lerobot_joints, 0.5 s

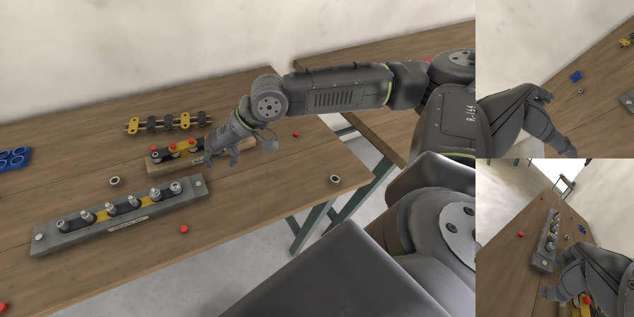R joints 92 73 -103 127 91 -44 -13, 413 -187 95, 1 1 -100, 45 89 1, 23, tips 13 14 105, 13 64 106, 5 37 62, -8 34 55, -18 33 49. L joints 144 82 -120 108 88 -77 26, 475 401 302, 0 0 -100, -100 0 0, 81, tips 13 10 103, 18 -89 104, 3 -90 105, -11 -90 102, -24 -88 86. Torso joints 685. Base. Head -33 51. Camera 116 -41 529, 52 -34 -78, -54 -84 0
{"right_j1.pos": 91.8, "right_j2.pos": 73.2, "right_j3.pos": -103.1, "right_j4.pos": 126.9, "right_j5.pos": 91.2, "right_j6.pos": -43.7, "right_j7.pos": -13.2, "right_grip.pos": 29, "right_thumb_x.pos": 12.7, "right_thumb_y.pos": 14.3, "right_thumb_z.pos": 104.6, "right_index_x.pos": 12.9, "right_index_y.pos": 64.0, "right_index_z.pos": 105.8, "right_middle_x.pos": 5.1, "right_middle_y.pos": 36.7, "right_middle_z.pos": 62.3, "right_ring_x.pos": -8.4, "right_ring_y.pos": 33.9, "right_ring_z.pos": 55.1, "right_little_x.pos": -18.0, "right_little_y.pos": 33.3, "right_little_z.pos": 48.8, "left_j1.pos": 144.2, "left_j2.pos": 81.9, "left_j3.pos": -120.0, "left_j4.pos": 108.0, "left_j5.pos": 88.3, "left_j6.pos": -76.8, "left_j7.pos": 25.8, "left_grip.pos": 100, "left_thumb_x.pos": 12.6, "left_thumb_y.pos": 10.4, "left_thumb_z.pos": 103.3, "left_index_x.pos": 17.7, "left_index_y.pos": -89.0, "left_index_z.pos": 104.3, "left_middle_x.pos": 3.3, "left_middle_y.pos": -89.5, "left_middle_z.pos": 105.2, "left_ring_x.pos": -10.5, "left_ring_y.pos": -90.1, "left_ring_z.pos": 102.1, "left_little_x.pos": -23.7, "left_little_y.pos": -87.9, "left_little_z.pos": 85.7, "t1.pos": 685.0, "forward.pos": 0.0, "left.pos": 0.0, "turn_left.pos": 0.0, "pan.pos": -32.9, "tilt.pos": 51.3}

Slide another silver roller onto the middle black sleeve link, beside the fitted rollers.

{"right_j1.pos": 91.8, "right_j2.pos": 102.6, "right_j3.pos": -101.6, "right_j4.pos": 125.1, "right_j5.pos": 113.6, "right_j6.pos": -57.4, "right_j7.pos": -55.2, "right_grip.pos": 29, "right_thumb_x.pos": 12.7, "right_thumb_y.pos": 14.4, "right_thumb_z.pos": 104.6, "right_index_x.pos": 12.8, "right_index_y.pos": 63.6, "right_index_z.pos": 105.8, "right_middle_x.pos": 5.0, "right_middle_y.pos": 36.9, "right_middle_z.pos": 62.1, "right_ring_x.pos": -8.4, "right_ring_y.pos": 34.0, "right_ring_z.pos": 54.7, "right_little_x.pos": -17.6, "right_little_y.pos": 33.4, "right_little_z.pos": 48.8, "left_j1.pos": 144.4, "left_j2.pos": 81.4, "left_j3.pos": -119.8, "left_j4.pos": 107.5, "left_j5.pos": 88.7, "left_j6.pos": -77.2, "left_j7.pos": 25.6, "left_grip.pos": 100, "left_thumb_x.pos": 12.6, "left_thumb_y.pos": 10.4, "left_thumb_z.pos": 103.3, "left_index_x.pos": 17.7, "left_index_y.pos": -89.0, "left_index_z.pos": 104.3, "left_middle_x.pos": 3.4, "left_middle_y.pos": -89.5, "left_middle_z.pos": 105.2, "left_ring_x.pos": -10.5, "left_ring_y.pos": -90.1, "left_ring_z.pos": 102.1, "left_little_x.pos": -23.7, "left_little_y.pos": -87.9, "left_little_z.pos": 85.7, "t1.pos": 680.9, "forward.pos": 0.1, "left.pos": 0.0, "turn_left.pos": 0.0, "pan.pos": -32.8, "tilt.pos": 51.3}
